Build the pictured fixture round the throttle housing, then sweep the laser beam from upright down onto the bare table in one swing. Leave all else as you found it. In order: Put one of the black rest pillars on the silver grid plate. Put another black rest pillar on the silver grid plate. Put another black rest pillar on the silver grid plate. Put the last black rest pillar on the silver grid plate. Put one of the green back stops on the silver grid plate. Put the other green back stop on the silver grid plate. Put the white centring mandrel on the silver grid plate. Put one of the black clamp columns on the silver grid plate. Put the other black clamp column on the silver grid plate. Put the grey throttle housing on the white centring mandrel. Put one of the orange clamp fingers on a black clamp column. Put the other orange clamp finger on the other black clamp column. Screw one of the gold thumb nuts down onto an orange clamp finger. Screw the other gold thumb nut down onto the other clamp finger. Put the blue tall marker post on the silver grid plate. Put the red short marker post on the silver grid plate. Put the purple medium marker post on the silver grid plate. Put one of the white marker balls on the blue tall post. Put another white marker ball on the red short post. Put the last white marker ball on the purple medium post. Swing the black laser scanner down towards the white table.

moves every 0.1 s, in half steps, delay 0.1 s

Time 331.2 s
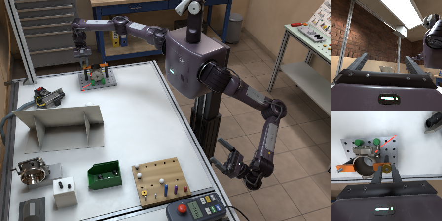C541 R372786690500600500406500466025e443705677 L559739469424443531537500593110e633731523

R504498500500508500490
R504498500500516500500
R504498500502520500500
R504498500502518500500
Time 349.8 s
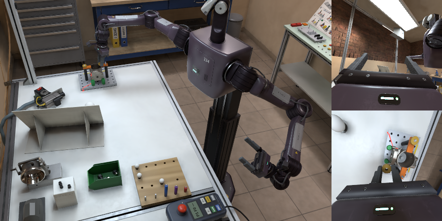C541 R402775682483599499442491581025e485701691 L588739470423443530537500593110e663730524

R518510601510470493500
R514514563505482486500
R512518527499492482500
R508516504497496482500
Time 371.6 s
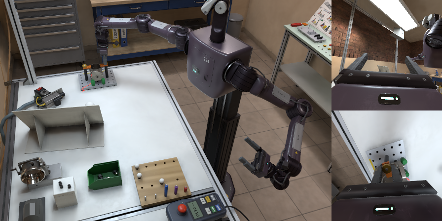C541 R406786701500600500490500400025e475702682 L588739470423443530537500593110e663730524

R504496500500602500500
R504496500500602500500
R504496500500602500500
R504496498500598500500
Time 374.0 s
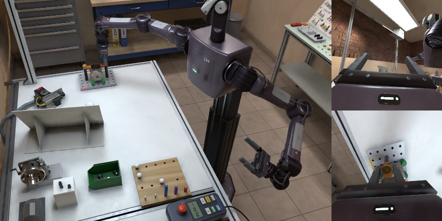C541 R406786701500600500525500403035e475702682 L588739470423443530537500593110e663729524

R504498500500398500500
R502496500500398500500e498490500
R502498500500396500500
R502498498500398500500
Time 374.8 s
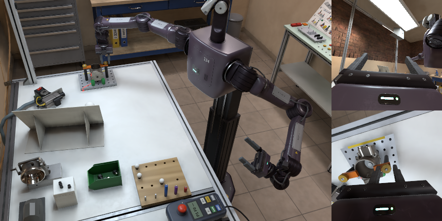C541 R406786701500600500597499524035e474701681 L588739470423443530537500593110e663730524

R502498500500398502500
R504498500500398500500
R502498500500398500500
R502498500500398500500
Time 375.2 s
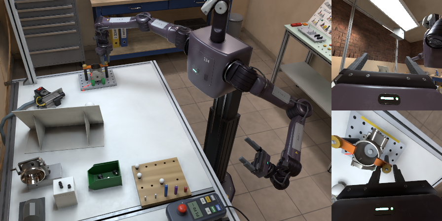C541 R406786701500600500544500590035e475701682 L588739470423443530537500593110e663730524

R502498500500398500500
R502498498500396500500e500490500
R504498500500398500500
R504496500500402500500
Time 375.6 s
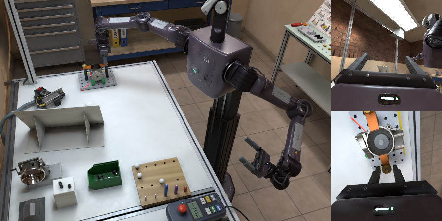C541 R406786701500600500468500595035e475699682 L588739470423443530537500593110e663730524

R504498500500424500500
R502498500500452500500
R502498500500478500500
hold
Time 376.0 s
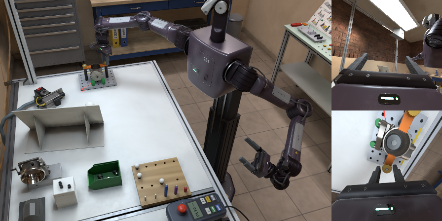C541 R406786701500600500427500568035e475699682 L588739470423443530537500593110e663730524

hold
R504498500500500500479
hold
hold
hold
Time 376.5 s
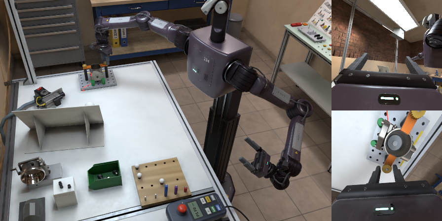C541 R406786701500600500426500567025e475699682 L588739470423443530537500593110e663730524

hold
hold
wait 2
R502498498500516500500
R502498498500536500500
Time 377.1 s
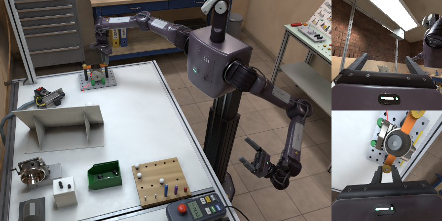C541 R406786701500600500430500571025e475699682 L588739470423443530537500593110e663730524

R502498498500564500500
R502498498500590500500
R502498500500600500500
R502498500500602500500
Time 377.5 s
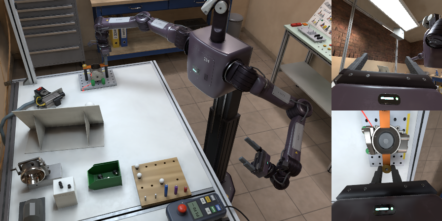C541 R406786701500600500483500599025e474700681 L588739470423443530537500593110e663730524

R502498500500602502500
R502498500500602502500
R502498500500602500500
R502498500500602500500
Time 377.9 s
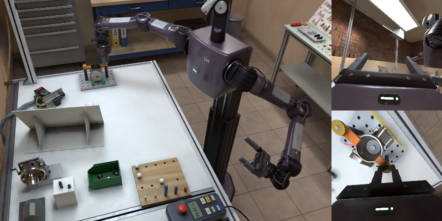C541 R406786700500600500557500582025e475701681 L588739470423443530537500593110e663730524

R502498500500604500500
R502498500500604500500
R504498500500602500500
R504498500500602500500e502496502
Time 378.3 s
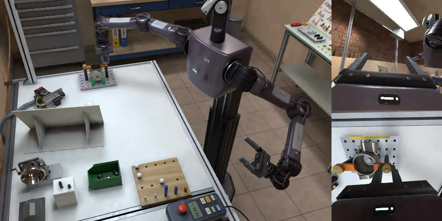C541 R406786700500600500596500528025e474702681 L588739470423443530537500593110e663730524

R504498500500602500500
R504498500500602500500
R504498500500602500500
R504496500500602500500
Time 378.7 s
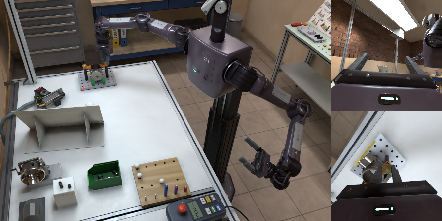C541 R406786700500600500588500453025e475701682 L588739470423443530537500593110e663730524

R504496500500602500500
R504496500500604500500
R506496500500604500500
R506496500500602500500
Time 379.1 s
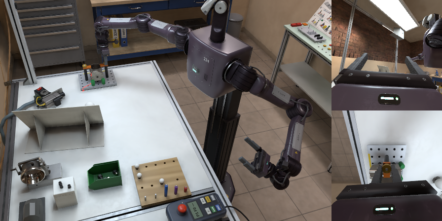C541 R405787701500600500520500402025e475702682 L588739470423443530537500593110e663730524

R506496500500602498500
R506496500500602498500
R506496498500602500500
R506496498500602500500
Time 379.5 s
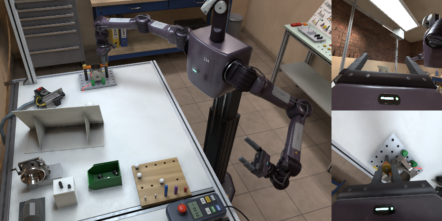C541 R405787701500600500454500411025e474703681 L588739470423443530537500593110e663730524

R506496498500604500500e498498502
R504496498500598500500
R504496498500576500500
R504496498500548500510
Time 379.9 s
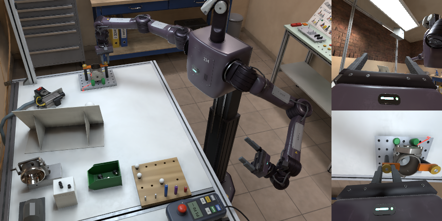C541 R406787701500600500406500466025e475703682 L588739470423443530537500593110e663730524

R504496498500524500500
hold
hold
R502498500500496500500
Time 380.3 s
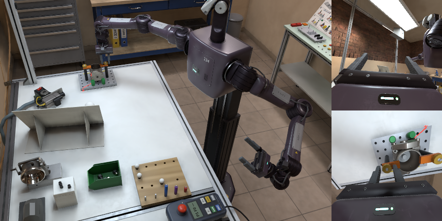C541 R406786701500600500402500481035e475703681 L588739470423443530537500593110e663730524

R502500500500484500500
R502500498500464500500
R504498498500436500500
R504496500500412500500
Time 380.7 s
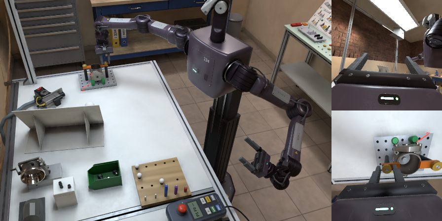C541 R406787700500600500408500462035e474703681 L588739470423443530537500593110e663730524

R504498500500400500500
R502498500500398500500
R502498500500398500500
R502498500500396500500
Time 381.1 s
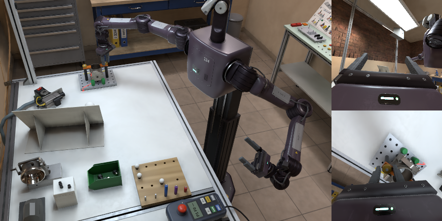C541 R406787700500600500467500406035e474703681 L588739470423443530537500593110e663730524

R502498500500396500500
R502498500500398500500
R504498500500398500500e500490504
R504496500500398500500
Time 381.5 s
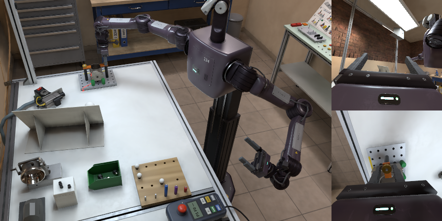C541 R406787701500600500535500406035e474703681 L588739470423443530537500593110e663730524

R502496498500398500500
R504498500500398500500
R502498500500398500500
R502498500500398500500
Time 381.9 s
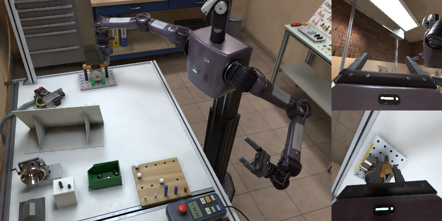C541 R406786701500600500591500458035e475701682 L588739470423443530537500593110e663731524

R502498498498398500500
R502498500500398500500
R502498500500398502500
R504498500500398500500
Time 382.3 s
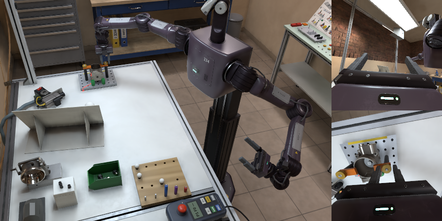C541 R406786701500600500594500533035e474701681 L588739470423443530537500593110e663731524

R504498500500398500500
R502498500500398500500
R502498500500398500500
R502498498500398500500e502488500
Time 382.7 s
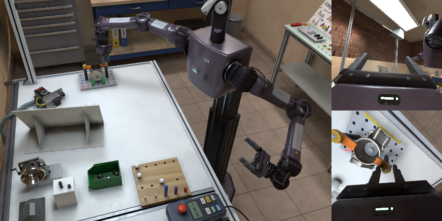C541 R406787701500600500535500594035e474701681 L588739470423443530537500593110e663731524

R502498498500398502500
R504496500498398500500
R504498502500398500500
R502498500500402500500
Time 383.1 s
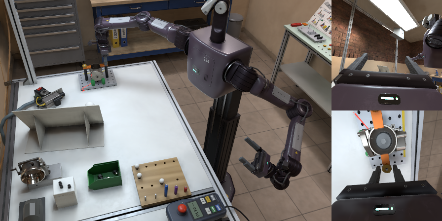C541 R406786701500600500459500591035e475699682 L588739470423443530537500593110e663730524

R504498500500424500500
R502498500500452500500
R502498500500476500500
hold
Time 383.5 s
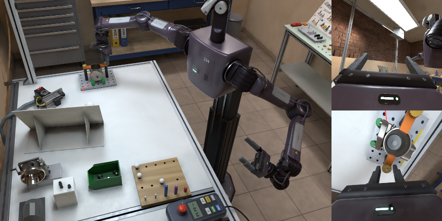C541 R406787701500600500427500568035e475699682 L588739470423443530537500593110e663730524

hold
R504498498500502500480
hold
R502498500
hold
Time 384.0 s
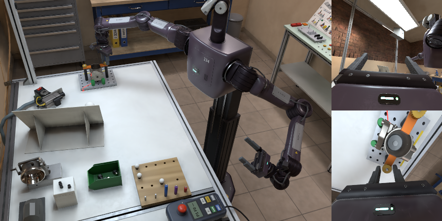C541 R406787700500600500426500568035e475699682 L588739470423443530537500593110e663730524

hold
hold
hold
hold
R504498500500516500500
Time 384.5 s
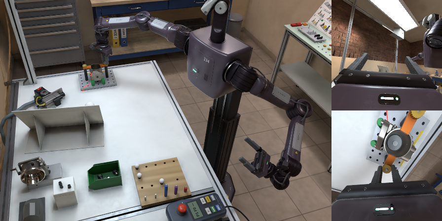C541 R406787701500600500426500568025e474699681 L588739470423443530537500593110e663730524

R504498500500536500500
R504498500500564500500
R504498500500590500500
R504498500500600500500
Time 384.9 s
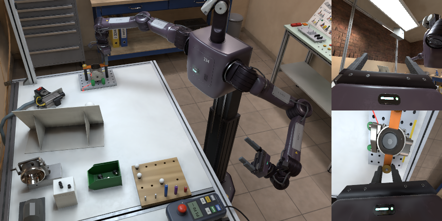C541 R406787701500600500456500590025e474700681 L588739470423443530537500593110e663730524

R504498500500596500500
R504498500500574500500
R502498500500548500500
R502498500500536500500
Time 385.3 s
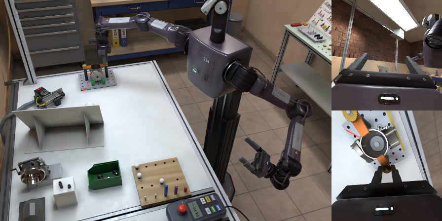C541 R406787701500600500517500599025e474700681 L588739470423443530537500593110e663730524

R502498500500534502500
R504498500500534502500
R504498500500538500500
R504498500500562500500
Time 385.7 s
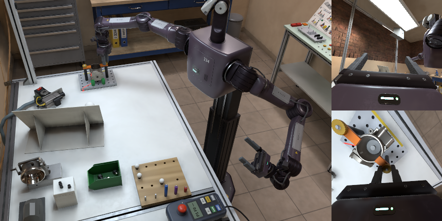C541 R406787701500600500546500589025e475701682 L588739470423443530537500593110e663730524

R504498500500588500500
R504498500500600500500
R504498500500598500500
R504498500500574500500
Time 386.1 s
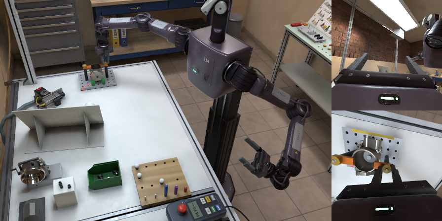C541 R406787700500600500592500538025e475701682 L588739470423443530537500593110e663730524

R504498500500548498500
R504498500500536500500
R504498500500534500500
R504498500500534500500
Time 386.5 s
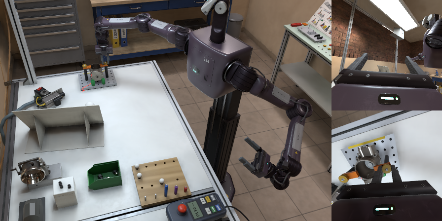C541 R406787700500600500600500507025e475702682 L588739470423443530537500593110e663730524

R504498500500538500500e498494498
R504496500500562500500 Le500502500
R504496500500582500500
R504496500500570500500
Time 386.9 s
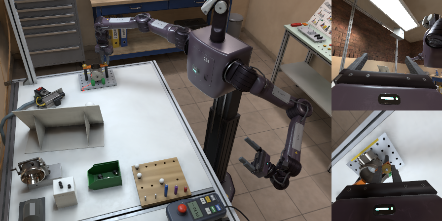C541 R406787700500600500595500470025e475701682 L588739470423443530537500593110e663730524

R504496500500548500500
R504496500500536500500
R504496500500534500500
R504496500500534500500
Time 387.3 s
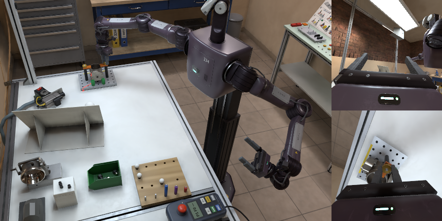C541 R406787700500600500576500435025e475702682 L588739470423443530537500593110e663730524

R504496500500538498500
R504496500500562498500e492496494
R504496500500588500500 Le500500498
R504496500500600500500
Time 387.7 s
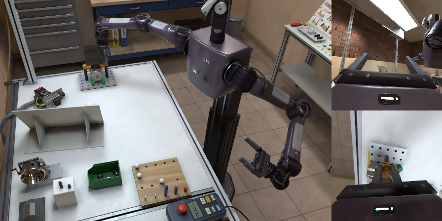C541 R406787701500600500538500408025e475702681 L588739470423443530537500593110e663731524

R504496500500602500500
R504496500500602500500
R504496500500598500500
R504498500500492500500
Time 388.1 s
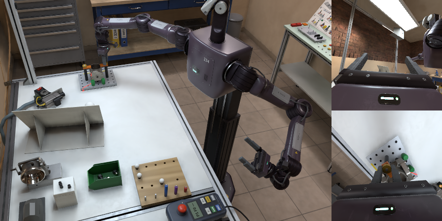C541 R406787701500600500465500406026e474702681 L588739470423443530537500593110e663730524

R502498500
hold
hold
hold
R502498500500512500500
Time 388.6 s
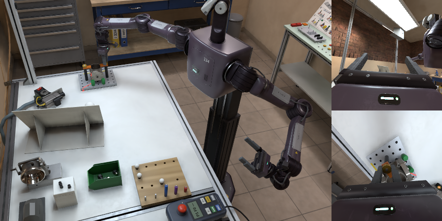C541 R406787701500600500485500401025e474702681 L588739470423443530537500593110e663730524

R502498500500524500500
R502498500500530500500
R504498500500534500500
R504498500500534500500
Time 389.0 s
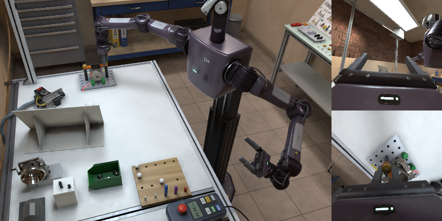C541 R406787701500600500472500404025e474703681 L588739470423443530537500593110e663730524

R502498500500532502500
R502498500500532502500
R502498500500532500500
R504498500500532500500
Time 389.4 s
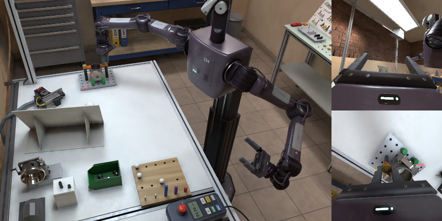C541 R406787701500600500449499414026e475703682 L588739470423443530537500593110e663730524

R504498500500530500500
R502498500500530500500
R502498500500530500500
R502498500500520500500
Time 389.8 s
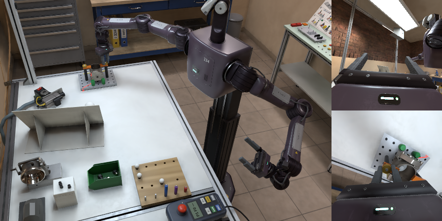C541 R406787701500600500429500429025e474703681 L588739470423443530537500593110e663730524

hold
hold
R504498498500502500512
hold
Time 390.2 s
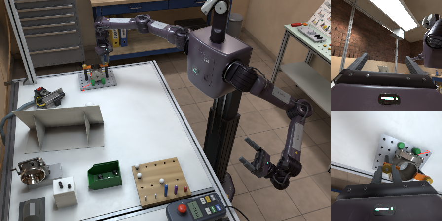C541 R406787701500600500425500434025e474703681 L588739470423443530537500593110e663730524

hold
hold
hold
R502498500
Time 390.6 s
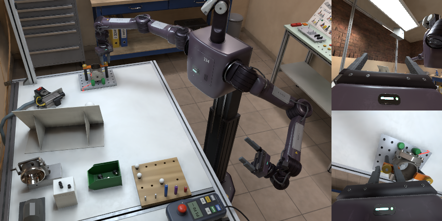C541 R406787700500600500425500434037e474703681 L588739470423443530537500593110e663730524

hold
hold
R504478500
R502458494500498502500
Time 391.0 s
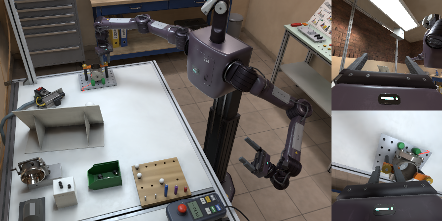C541 R406785701500600500425500434037e475703681 L588739470423443530537500593110e663730524

R494456464501490508500
R488464429503484514500
R486472401501478518500
R485476383501472520500
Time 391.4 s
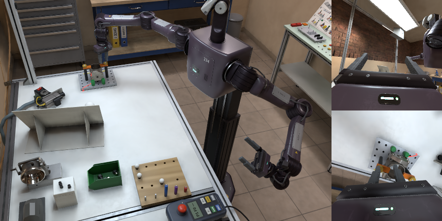C541 R403777687491600500433494426037e482700688 L588739471423443530537500593110e663730524

R492480371499468516500
R500482368497468510500
R512484369496466506500
R524484371494466504500
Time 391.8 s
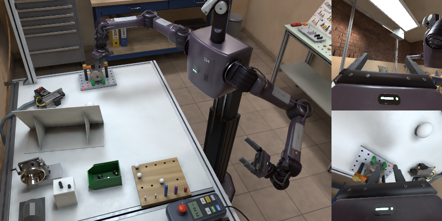C541 R403774658482598496454488412037e482700689 L588739470423443530537500593110e663731524

R532484374494464504500
R538484376496464504500
R548482379494464504500e487494487 Le500500498
R558484381494462504500e489492489
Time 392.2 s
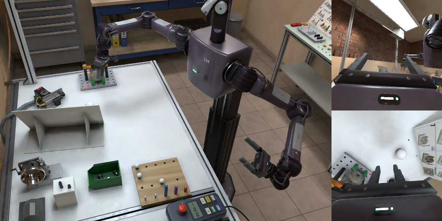C541 R411771631482598487479484403037e479700686 L588739470423443530537500593110e663730524

R569482390494460504500e491494491
R580486399494458502500
R592484410492458501500
R605484420492456501500
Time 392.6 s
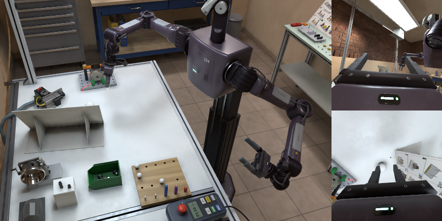C541 R428767608485596478511479403037e478699685 L588739470423443530537500593110e663730524

R608484435494458500500
R604484444494460500500
R585488457494468500500
R560492472496478498500
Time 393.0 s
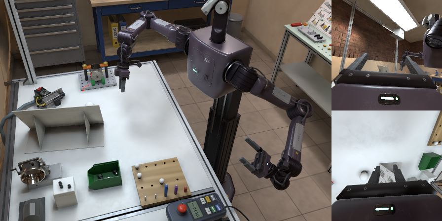C541 R450764595492595470538476411037e478699685 L589739470424443530537500593110e663730524

R531496486498488498500
R510498497
hold
hold
